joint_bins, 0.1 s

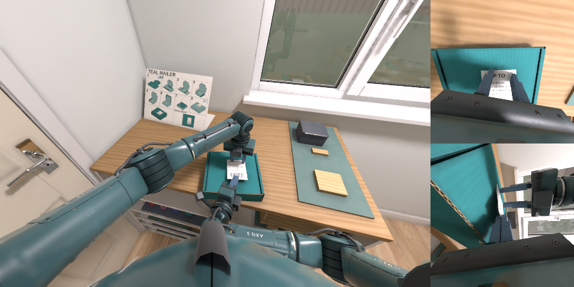R joints 27 14 -82 97 -51 -103 2, 443 -81 925, 90 -41 -16, 17 -1 99, 0. L joints 66 -14 -70 43 51 -82 35, 546 -103 923, 13 -6 -99, -31 -95 2, 36. Torso joints 488. Base. Camera 112 -1 1421, 73 -1 -68, -1 -100 0

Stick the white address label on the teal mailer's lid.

127 128 130 129 127 129 126 1 128 128 128 127 128 128 127 84 128 128 128 128
